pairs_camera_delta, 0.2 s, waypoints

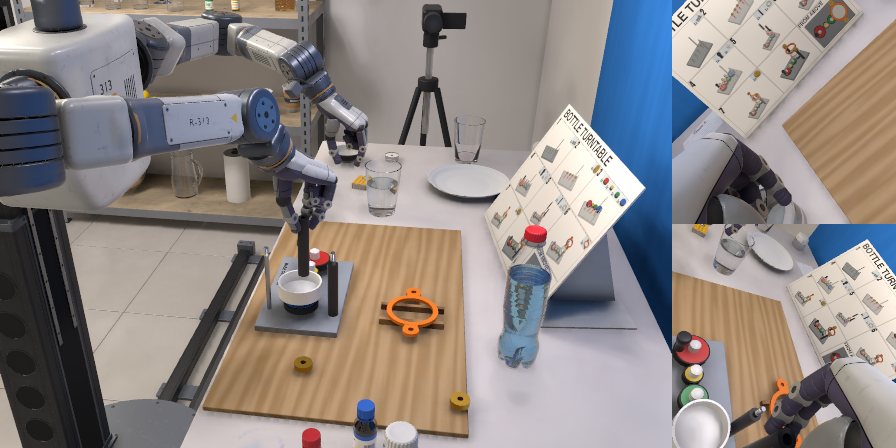R -52 -4 1017, 1 88 47, 72 -33 61, 9, tips 15 35 124, 23 58 125, 6 60 125, -10 41 57, -22 42 52. L 24 -137 1420, 0 89 46, -96 -13 25, 14, tips 15 -26 124, 15 -68 126, 6 -43 74, -9 -40 66, -21 -39 59. Camera 689, 0 -89 -46

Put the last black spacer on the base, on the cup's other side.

R: position x=-35 y=-28 z=+20 rotation rx=+0.2 ry=-7.2 rz=-3.4 grip=-9 thumb thumb_x=+1 thumb_y=+14 thumb_z=-5 index index_x=-1 index_y=-7 index_z=-3 middle middle_x=-1 middle_y=-6 middle_z=-3 ring ring_x=-1 ring_y=+1 ring_z=-1 little little_x=+0 little_y=+1 little_z=-1 | L: position x=+0 y=+0 z=+0 grip=+1 thumb thumb_x=+0 thumb_y=-1 thumb_z=+0 index index_x=+0 index_y=+0 index_z=+0 middle middle_x=+0 middle_y=+0 middle_z=-1 ring ring_x=+0 ring_y=+0 ring_z=+0 little little_x=+0 little_y=+0 little_z=+0
